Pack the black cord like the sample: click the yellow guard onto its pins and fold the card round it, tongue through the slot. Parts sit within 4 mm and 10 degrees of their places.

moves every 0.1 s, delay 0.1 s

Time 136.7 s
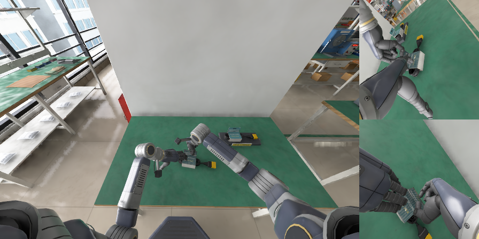C545 R517663344508595470477531592004t517533606i518560608m506544574r490540566l478539559e578618284 L492668322498600499409498458096t514528616i516374607m503367611r486391608l472396603e450636245

L512499459499478503500
L513502462499478502500
L512508470499480501500
L511517484498485501500
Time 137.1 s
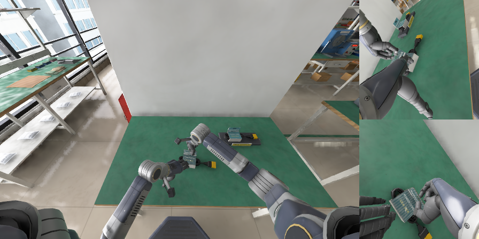C545 R517663345508595470477531592004t517533606i518561608m506544574r490540566l478539559e578618285 L497671308496600497426495433096t514528616i516374607m503367611r486391608l472396603e436635232

L509523495498490501500
L506517502499495501500
L503507505
R499499497 L501501504
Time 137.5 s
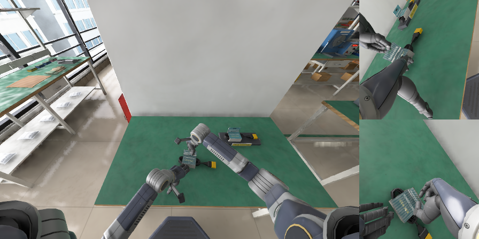C545 R517663345508595470477531592004t517533606i518561608m506544574r490540566l478539559e578618285 L499677309495600495431493428096t514528616i516374607m503367611r486391608l472396603e436635232

R499499495
R499500493
R499500493
R499501493
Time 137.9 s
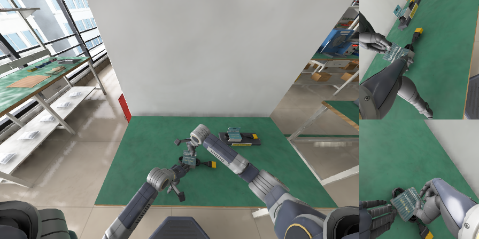C545 R517663343508595470477531592004t517533606i518561608m506544574r490540566l478539559e578619283 L499677309495600495431493428096t514528616i516374607m503367611r486391608l472396603e437635233

R499501494 Lm499501501
R499501495 Lm499501501
hold
Lm499500500
